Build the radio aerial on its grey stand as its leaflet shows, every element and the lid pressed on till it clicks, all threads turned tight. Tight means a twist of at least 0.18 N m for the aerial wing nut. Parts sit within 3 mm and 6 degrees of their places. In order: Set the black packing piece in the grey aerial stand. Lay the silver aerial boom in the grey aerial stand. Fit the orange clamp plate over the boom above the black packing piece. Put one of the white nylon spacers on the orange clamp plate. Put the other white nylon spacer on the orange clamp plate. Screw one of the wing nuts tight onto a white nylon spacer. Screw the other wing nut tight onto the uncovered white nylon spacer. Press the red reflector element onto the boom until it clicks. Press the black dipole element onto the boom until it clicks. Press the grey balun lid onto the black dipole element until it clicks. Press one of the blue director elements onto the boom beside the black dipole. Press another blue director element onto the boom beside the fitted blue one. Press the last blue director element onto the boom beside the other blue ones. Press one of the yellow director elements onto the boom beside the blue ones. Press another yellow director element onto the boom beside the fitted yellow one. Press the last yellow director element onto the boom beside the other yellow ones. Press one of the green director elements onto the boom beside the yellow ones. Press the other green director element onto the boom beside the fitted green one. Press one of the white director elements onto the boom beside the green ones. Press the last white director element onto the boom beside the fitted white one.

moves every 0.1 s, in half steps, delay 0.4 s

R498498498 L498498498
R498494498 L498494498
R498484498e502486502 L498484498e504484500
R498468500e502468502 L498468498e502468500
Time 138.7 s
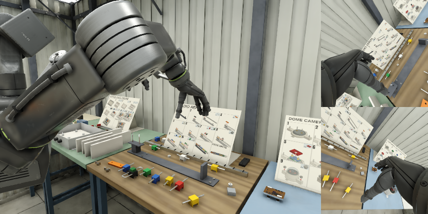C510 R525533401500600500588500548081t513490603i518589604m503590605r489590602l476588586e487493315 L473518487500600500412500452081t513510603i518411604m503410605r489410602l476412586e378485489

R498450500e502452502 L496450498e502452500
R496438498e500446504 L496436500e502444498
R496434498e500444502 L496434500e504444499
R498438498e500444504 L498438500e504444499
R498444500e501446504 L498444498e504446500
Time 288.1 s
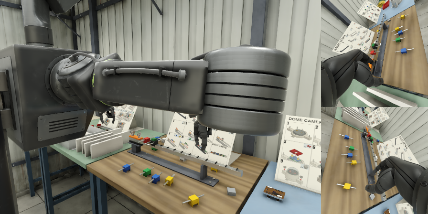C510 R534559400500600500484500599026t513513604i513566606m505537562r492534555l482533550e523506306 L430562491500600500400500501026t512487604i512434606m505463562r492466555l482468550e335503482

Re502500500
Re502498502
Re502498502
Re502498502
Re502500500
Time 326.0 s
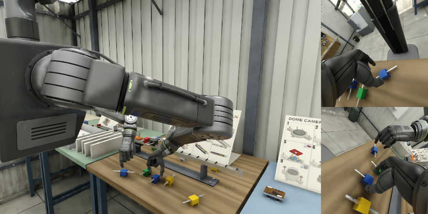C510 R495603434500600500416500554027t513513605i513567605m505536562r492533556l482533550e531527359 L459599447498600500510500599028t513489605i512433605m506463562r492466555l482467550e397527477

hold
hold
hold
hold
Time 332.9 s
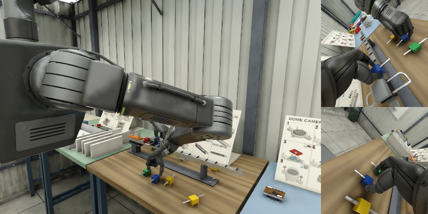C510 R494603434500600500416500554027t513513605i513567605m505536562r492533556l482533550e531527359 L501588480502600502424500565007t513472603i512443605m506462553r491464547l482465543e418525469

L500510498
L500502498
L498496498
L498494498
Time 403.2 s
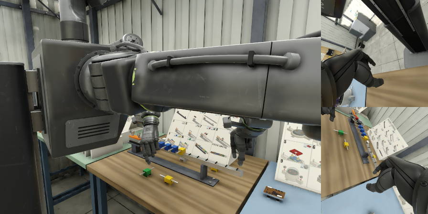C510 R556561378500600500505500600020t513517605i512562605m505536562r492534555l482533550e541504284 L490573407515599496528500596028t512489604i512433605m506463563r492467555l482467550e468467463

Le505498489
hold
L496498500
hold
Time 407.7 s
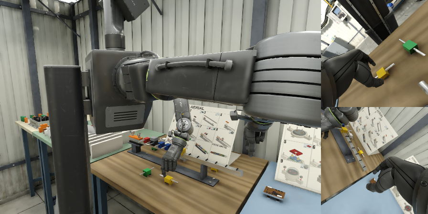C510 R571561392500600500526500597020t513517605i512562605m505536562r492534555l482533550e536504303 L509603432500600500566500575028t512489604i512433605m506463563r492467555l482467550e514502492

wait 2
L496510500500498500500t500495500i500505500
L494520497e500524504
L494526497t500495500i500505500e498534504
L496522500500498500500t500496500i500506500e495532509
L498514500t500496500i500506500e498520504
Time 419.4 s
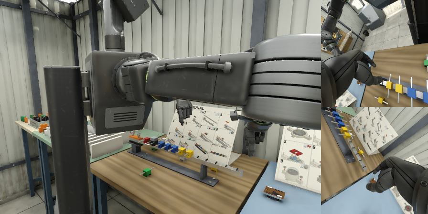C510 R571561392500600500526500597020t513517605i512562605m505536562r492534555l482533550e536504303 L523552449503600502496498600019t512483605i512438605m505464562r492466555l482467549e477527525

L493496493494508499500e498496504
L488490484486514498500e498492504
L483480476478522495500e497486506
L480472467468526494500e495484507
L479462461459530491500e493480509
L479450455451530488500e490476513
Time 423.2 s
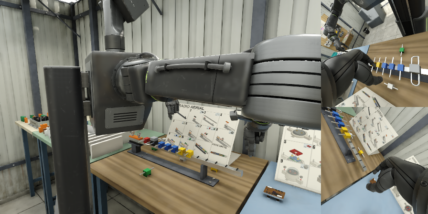C510 R571561392500600500526500597020t513517605i512562605m505536562r492534555l482533550e536504303 L512554485504600502493498600019t512483605i512438605m505464562r492466555l482467550e445494536

hold
L500498498
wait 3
R496498520500504500500t500496500i500504500 L502500516500506498500t500503500i500497501
R493498539500508500500t500495500i500505500 L507500537500516496500t500505500i500495501
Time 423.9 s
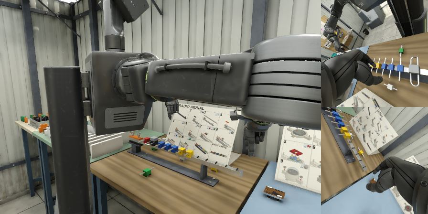C510 R571561392500600500526500597020t513517605i512562605m505536562r492534555l482533550e536504303 L512554485503600502493498600019t512483605i512438605m505464562r492466555l482467550e446494536

R491500569500512500500 L516500564499526494500i500496500
R489500591500516500500 L521500587499536492500
R486500613500518500500 L525504610499546490500
R484502629500522498500e589488614 L523512624497554490500e543498497
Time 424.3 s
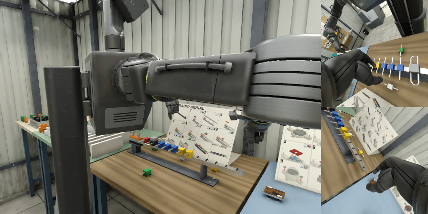C510 R571561395500600500528500596024t512514605i512565605m505536563r492534555l482533550e538504305 L513554487504600502497498600023t512485605i512436606m505464562r492466555l482467550e446494536

R483512639502524498500e585496629 L501538619497558490500e539492497
R483528639502526498500e577510643 L475568602497556490500e531486496
R482554629502524500500 L445596570497546490500e510500499
R483578617502522498500 L425608539497536492500e490516503
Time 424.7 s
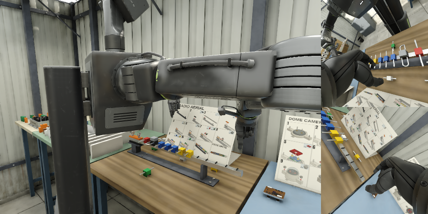C510 R570562412500600499537501593027t512512605i512566605m505537563r492534555l482533550e552502318 L518555504510600498521499598026t512488605i512434605m505464562r492466555l482467550e450496536

R485600603502518498500 L413616517499528494500
R486610593502518498500 L410616509499526496500
R488614583502516498500 L412614507498524498500
R491610573502514498500e492580596 L421606506498522498500e480550501
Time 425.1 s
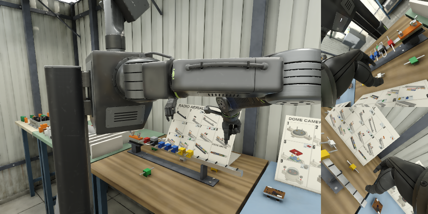C510 R567570436499600499550501587027t512512605i512567605m505537563r492534555l482533550e563506343 L512569518514599492548500587026t512488605i512434605m505464562r492466555l482467550e452496535

R495600560502512498500e493548558 L437594506498518498500e484550500
R495586542e484556563 L453580504498514498500
R497566522500506498500e484550534 L472562500500508498500
R499550506e486542518 L486544496
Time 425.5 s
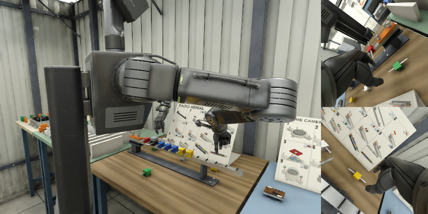C510 R565589452500600500558500581027t512512605i512567605m505537563r492534555l482533550e565520362 L497589520515598488561500579026t512488605i512434605m505464562r492466555l482467550e447503536

R500528496 L495524495
R500512496500500500500
hold
hold
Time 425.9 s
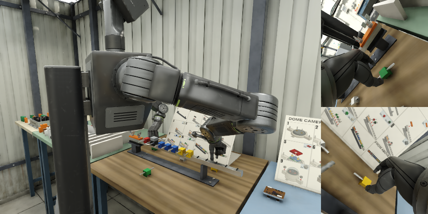C510 R565601458500600500561500579027t512512605i512567605m505537563r492534555l482533550e562528370 L491602521515598486566500575026t512488605i512434605m505464562r492466555l482467550e447510536

hold
L500498498
hold
hold
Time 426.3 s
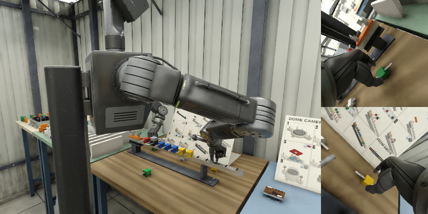C510 R565603458500600500561500579027t512512605i512567605m505537563r492534555l482533550e562529370 L490603521515598486566500575026t512488605i512434605m505464562r492466555l482467550e447510536

R499500496
hold
L500498496
L500496496
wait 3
R500508496t500504500i500497500
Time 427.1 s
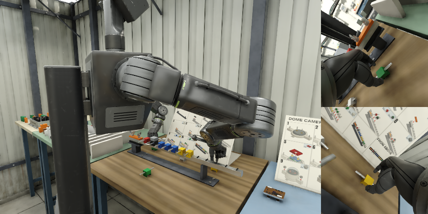C510 R565603457500600500561500579027t512512605i512567605m505537563r492534555l482533550e562529370 L491603521516598487566500575026t512488605i512434605m505464562r492466555l482467550e448510536

R500520496t500507500i500495500
R500526496
R500522496t500505500i500496500
R499514496t500504500i500496500
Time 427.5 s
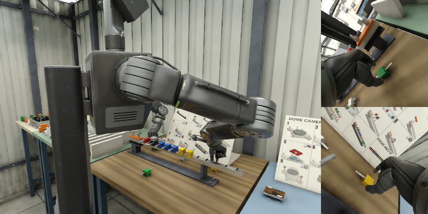C510 R565603457500600500561500579026t512513605i512566605m505537563r492534555l482533550e562530370 L491603521516598487566500575026t512488605i512434605m505464562r492466555l482467550e448510536

Rt500504500i500496500
Rt500504500i500496500
Rt500505500i500496500
R500498498i500496500
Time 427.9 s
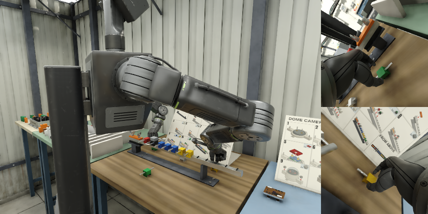C510 R565607457500600500561500579017t513520605i512561605m505536563r492534555l482533550e561532370 L491603521516598487566500575026t512488605i512434605m505464562r492466555l482467550e448510536

Rt500500499i500499500
Rt500506498i501494499m500500499
Rt501513496i502487497m500500497r500500498l501500498
Rt502518494i503483494
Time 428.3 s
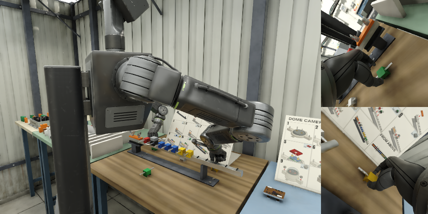C510 R565608457500600500561500579011t513524605i512558605m505536563r492534555l482533550e561532370 L491603521516598487566500575026t512488605i512434605m505464562r492466555l482467550e448510536

Rm500500497r500500497
Ri502483494m500500497l501500498
R499498496t502517495r500500498
R501500494m500500497r500500498l500500498
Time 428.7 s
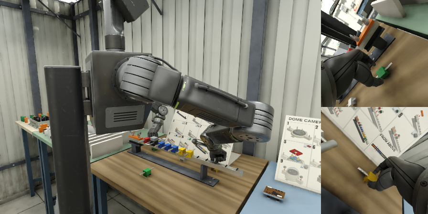C510 R565608457500600500561500579009t513525604i513556605m505537560r492534554l482533548e561532370 L491603521515598487566500575026t512488605i512434605m505464562r492466555l482467550e448510536

Rr500500498l500500498
hold
Ri503484495m500500498r500500498l500501498
hold
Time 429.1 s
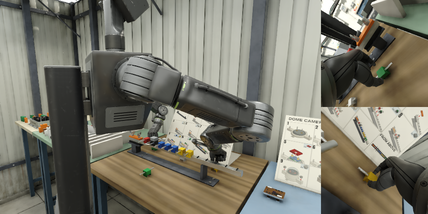C510 R565608457500600500561500579009t513525604i513556605m505537557r492533551l483533546e561532370 L491603521516598487566500575026t512488605i512434605m505464562r492466555l482467550e448510536

hold
R497480496m500501498r499501499l500501499
R495460495500494500500
R489438493500480500500e518452484
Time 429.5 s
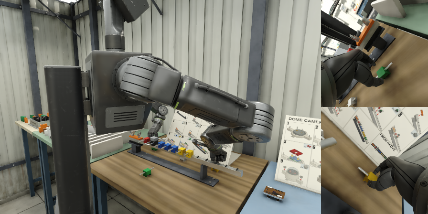C510 R565608457500600500561500579009t513525604i513556605m505537555r492533549l482533544e561532370 L491603521516598487566500575026t512488605i512434605m505464562r492466555l482467550e448510536

R479428487500464500500e521436478
R472418482500450500500r500501499l500501499e522422470
R466412480500440500500e520410472
R464412479500434500500e517398478
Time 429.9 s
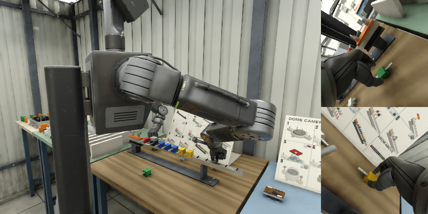C510 R565603456500600500558500581009t513525604i513556605m505538553r491534548l482534543e562529368 L491603521515598486566500575026t512488605i512434605m505464562r492466555l482467550e448510536

R462418479500430502500
R463434477500430502500
R463450477500430502500
R463470477500432500500
